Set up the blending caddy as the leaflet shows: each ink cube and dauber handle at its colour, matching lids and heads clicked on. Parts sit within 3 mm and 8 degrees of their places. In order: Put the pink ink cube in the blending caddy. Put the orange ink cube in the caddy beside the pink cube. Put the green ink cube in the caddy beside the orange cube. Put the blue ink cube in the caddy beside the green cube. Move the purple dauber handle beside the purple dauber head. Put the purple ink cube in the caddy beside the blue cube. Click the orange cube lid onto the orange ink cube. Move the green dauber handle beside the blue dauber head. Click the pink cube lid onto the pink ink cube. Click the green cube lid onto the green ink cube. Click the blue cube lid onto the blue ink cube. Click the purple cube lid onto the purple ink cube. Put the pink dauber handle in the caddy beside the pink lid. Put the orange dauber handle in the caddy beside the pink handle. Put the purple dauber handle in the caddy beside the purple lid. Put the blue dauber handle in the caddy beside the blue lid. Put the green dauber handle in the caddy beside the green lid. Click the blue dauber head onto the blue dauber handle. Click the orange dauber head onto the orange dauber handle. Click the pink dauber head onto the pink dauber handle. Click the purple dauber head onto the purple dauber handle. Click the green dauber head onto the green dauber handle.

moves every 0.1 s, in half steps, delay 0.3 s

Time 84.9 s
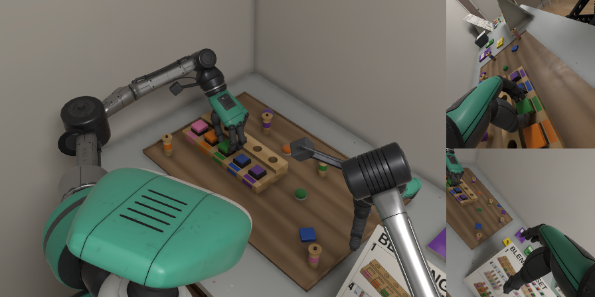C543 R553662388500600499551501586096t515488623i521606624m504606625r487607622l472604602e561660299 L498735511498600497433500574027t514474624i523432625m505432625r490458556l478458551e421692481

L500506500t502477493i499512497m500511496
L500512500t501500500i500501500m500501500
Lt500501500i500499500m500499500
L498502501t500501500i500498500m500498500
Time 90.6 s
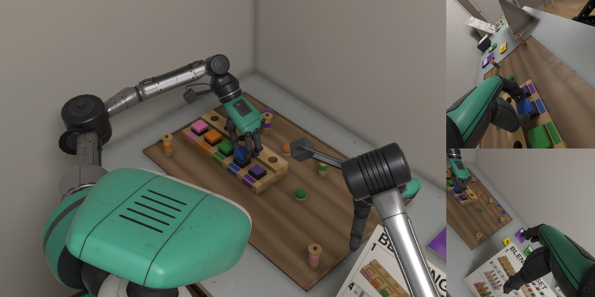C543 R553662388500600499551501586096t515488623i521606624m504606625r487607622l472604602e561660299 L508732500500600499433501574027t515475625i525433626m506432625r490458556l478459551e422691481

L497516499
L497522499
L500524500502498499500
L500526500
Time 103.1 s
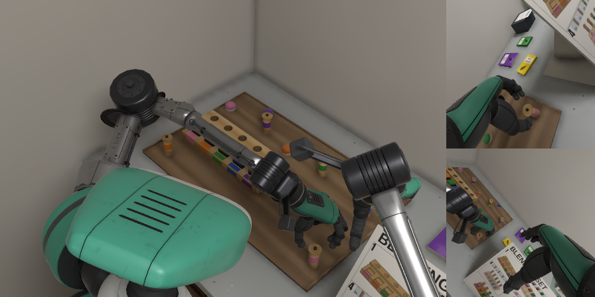C543 R553662388500600499551501586096t515488623i521606624m504606625r487607622l472604602e561660299 L544728426500600500400500493047t515485624i523422625m506422625r490460566l478461559e452673478

L499548503t500489500i500511500m500512500
L498534501t500490500i500510500m500505500
L499518498t500497500i500504500m500505500
L500506500t500497500i500503500
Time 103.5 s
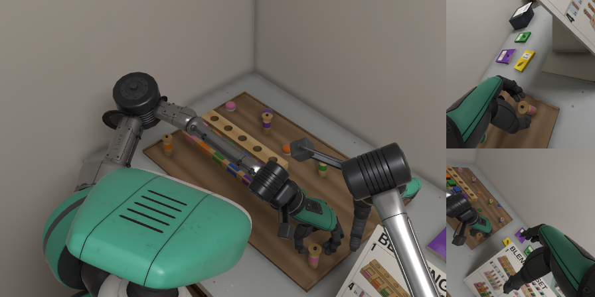C543 R553662388500600499551501586096t515488623i521606624m504606625r487607622l472604602e561660299 L543736427499600500400499492029t515476624i523431625m506432625r490460566l478461559e453677479

Lt500497499i500502499m500503499
Lt501487496i499506498m500505497r500500497l501500498
Lt501484495i499507498m500506497
Lt501485495i499507498m500507497r500500497l501499497
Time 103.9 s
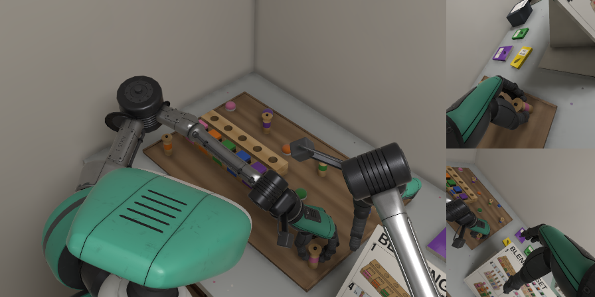C543 R553662388500600499551501586096t515488623i521606624m504606625r487607622l472604602e561660299 L543740427499600500400499492018t515470625i523437625m506437626r490460566l478461559e453678479

Lr500500497
L497486503i499508497m500508497r500500497l501500498
L493470511i499508498r500500497l500500498e484486502
L481444537t501487496r500500497l500500498e452482503
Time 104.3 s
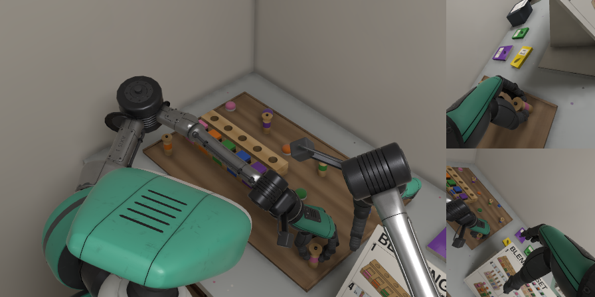C543 R553662388500600499551501586096t515488623i521606624m504606625r487607622l472604602e561660299 L543740427499600500400499492014t515468624i524438625m506438625r490460563l479460557e453678479

L470424564i499507498m499507498l500500498
L455422588t501486496r500499497l500499498
L451430605t501485495m499508497l500499498
L447454611i498507498l500499498
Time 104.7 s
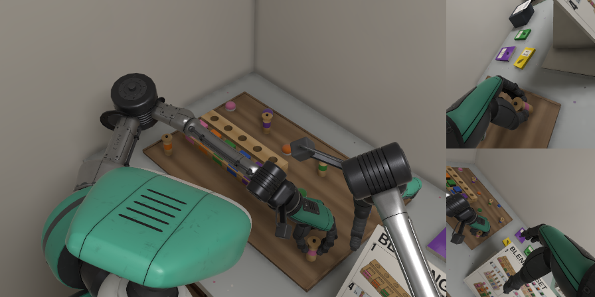C543 R553662388500600500551501586096t515488623i521606624m504606625r487607622l472604602e561660299 L541732432499600500400499492014t515468624i524439625m507438625r490460559l479460554e444676480

L445478613r499499499
L445494613501500502500t501487496m500507497l500499499e420532491
L445498612i499507498r499499499
L447498611t501488497r500498499
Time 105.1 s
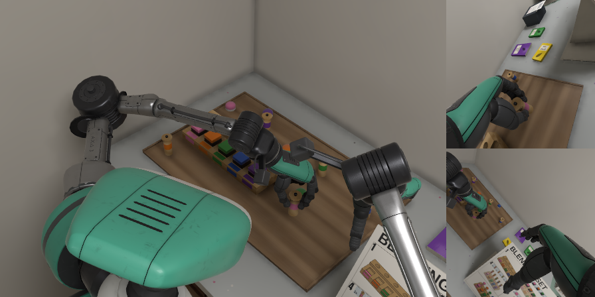C543 R553662388500600499551501586096t515488623i521606624m504606625r487607622l472604602e561660299 L531720453499600500400499492014t515468624i524439625m505438625r490459557l478459552e425682481

L447500611i499506498m500506498
L445500612t501489497
L445500612501500502500i499505498m500505498
L447500611t500491497
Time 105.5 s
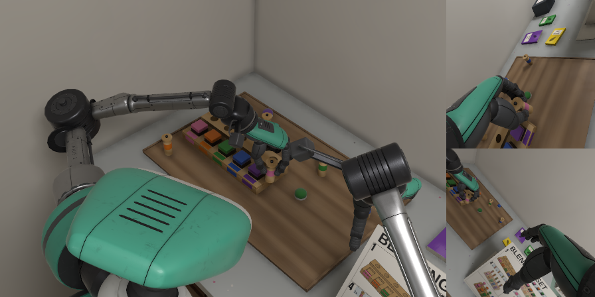C543 R553662388500600499551501586096t515488623i521606624m504606625r487607622l472604602e561660299 L520719477499600499400499493014t515468624i524439625m506438625r490457556l478458551e412688478

L446500609t500492498i499504499m501504498
L446502609
L446504609503500501500t501490497m500505498
L447512611i499505498
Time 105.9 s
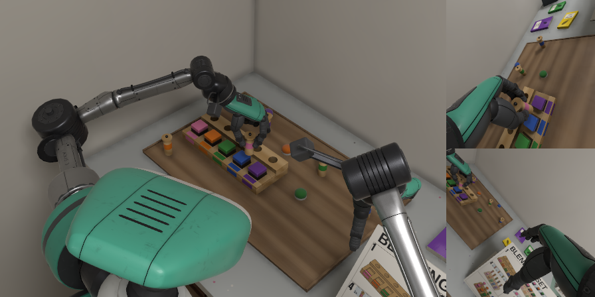C543 R553662388500600499551501586096t515488623i521606624m504606625r487607622l472604602e561660299 L509719500498600499400498493014t515468624i524439625m506438625r490457556l478458551e407691477

L446520609501500502500e518492508
L449526601t500491497e523490511
L455528588t501489497e525490510
L469524560503500501500t501488496i499506498m500506497
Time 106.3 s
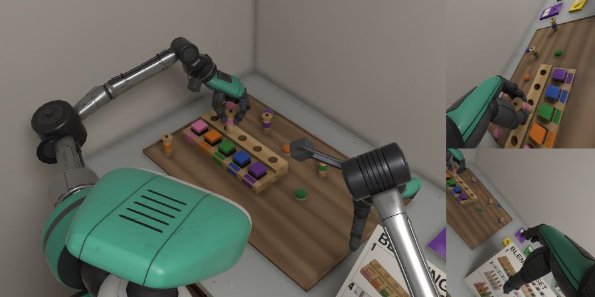C543 R553662388500600500551501586096t515488623i521606624m504606625r487607622l472604602e561660299 L498721524498600499400498493015t515468624i524439625m506438625r490457556l478458551e409691477

L484512533t501486496i499507498m500507497
L494506513t501488497i499506499m500506498
Lt501488496i499506498m500506498
hold
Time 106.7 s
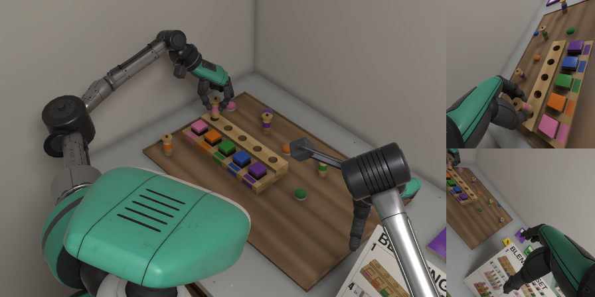C543 R553662388500600499551501586096t515488623i521606624m504606625r487607622l472604602e561660299 L490726540498600499400498494014t515468624i524439625m506438625r490457556l478458551e414689479

Lt500490497
Lt500493498i499504499m500504498
L497506499499500496500t500492498m500505498
L497514499499498492500
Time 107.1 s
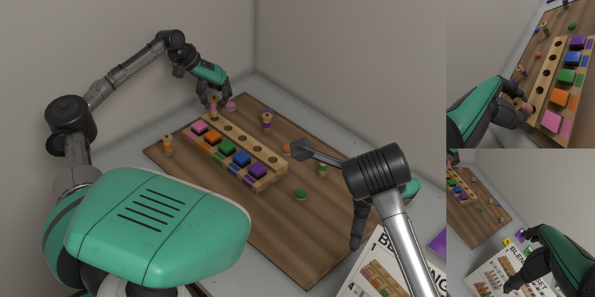C543 R553662388500600499551501586096t515488623i521606624m504606625r487607622l472604602e561660299 L490727541498600499400498494014t515468624i524439625m506438625r490457556l478458551e414689479

L497522499497498492500i499505498
L498528501499500496500
L498532501
L500530500t501490497i499504499
